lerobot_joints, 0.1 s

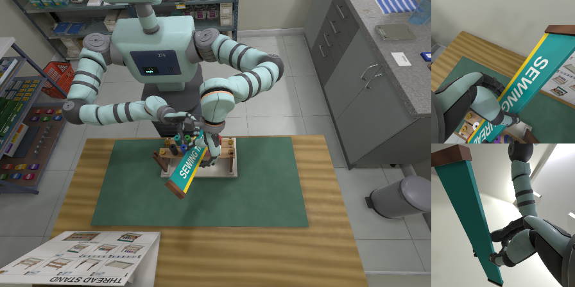R joints 84 24 -74 106 -12 -57 65, 475 182 388, 92 36 -13, -21 77 61, 36, tips 13 15 104, 18 63 105, 4 64 105. L joints 87 66 -52 89 128 -107 147, 545 203 393, 6 -72 -69, -50 -62 60, 48, tips 12 -7 105, 17 -67 105, 3 -68 105. Torso joints 327. Base. Camera 783 292 913, -48 -5 -88, -1 100 -5
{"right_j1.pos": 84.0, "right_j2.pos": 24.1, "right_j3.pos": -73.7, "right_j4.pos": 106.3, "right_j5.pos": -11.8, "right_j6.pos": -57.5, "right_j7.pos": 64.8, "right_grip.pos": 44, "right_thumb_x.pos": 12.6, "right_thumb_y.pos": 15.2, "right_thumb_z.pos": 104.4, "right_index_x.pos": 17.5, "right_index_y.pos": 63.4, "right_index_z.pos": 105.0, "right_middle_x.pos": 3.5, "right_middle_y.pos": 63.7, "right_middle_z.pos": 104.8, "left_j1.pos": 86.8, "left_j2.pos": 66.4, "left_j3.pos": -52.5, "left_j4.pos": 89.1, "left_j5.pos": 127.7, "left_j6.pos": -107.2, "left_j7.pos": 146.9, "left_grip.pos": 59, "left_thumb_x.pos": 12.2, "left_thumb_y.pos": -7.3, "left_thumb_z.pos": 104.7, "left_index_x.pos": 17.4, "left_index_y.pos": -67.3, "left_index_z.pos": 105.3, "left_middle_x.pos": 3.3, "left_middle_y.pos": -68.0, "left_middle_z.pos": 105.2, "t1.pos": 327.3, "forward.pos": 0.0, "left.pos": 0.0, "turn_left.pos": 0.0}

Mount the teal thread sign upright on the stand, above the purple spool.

{"right_j1.pos": 83.8, "right_j2.pos": 23.6, "right_j3.pos": -73.8, "right_j4.pos": 102.4, "right_j5.pos": -16.0, "right_j6.pos": -53.2, "right_j7.pos": 66.0, "right_grip.pos": 45, "right_thumb_x.pos": 12.8, "right_thumb_y.pos": 14.7, "right_thumb_z.pos": 104.4, "right_index_x.pos": 17.5, "right_index_y.pos": 63.5, "right_index_z.pos": 105.0, "right_middle_x.pos": 3.5, "right_middle_y.pos": 63.8, "right_middle_z.pos": 104.9, "left_j1.pos": 86.8, "left_j2.pos": 66.4, "left_j3.pos": -52.5, "left_j4.pos": 89.0, "left_j5.pos": 127.8, "left_j6.pos": -107.3, "left_j7.pos": 146.8, "left_grip.pos": 41, "left_thumb_x.pos": 14.0, "left_thumb_y.pos": -33.1, "left_thumb_z.pos": 100.6, "left_index_x.pos": 16.9, "left_index_y.pos": -49.8, "left_index_z.pos": 102.3, "left_middle_x.pos": 3.7, "left_middle_y.pos": -58.5, "left_middle_z.pos": 103.3, "t1.pos": 327.3, "forward.pos": -0.1, "left.pos": 0.0, "turn_left.pos": 0.0}
